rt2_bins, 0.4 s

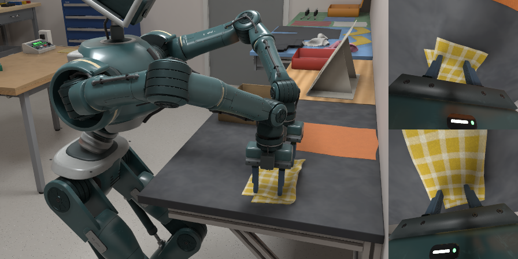R 491 -104 794, 0 0 -100, 100 9 0, 50. L 492 68 794, -1 0 -100, 100 -1 -1, 50. Base. Camera 683 -1078 1358, -34 86 -37, 93 36 -4

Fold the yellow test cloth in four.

0 135 124 128 129 128 146 138 122 123 128 128 127 145 138 128 128 128
